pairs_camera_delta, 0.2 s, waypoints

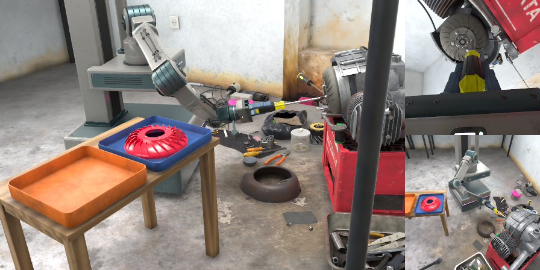R 259 -110 1680, 96 -16 -21, 26 46 85, 31. Base. Camera 952, -6 -91 -42

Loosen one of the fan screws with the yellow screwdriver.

position x=+2 y=+1 z=+0 rotation rx=-26.1 ry=+4.5 rz=+5.6 grip=-10
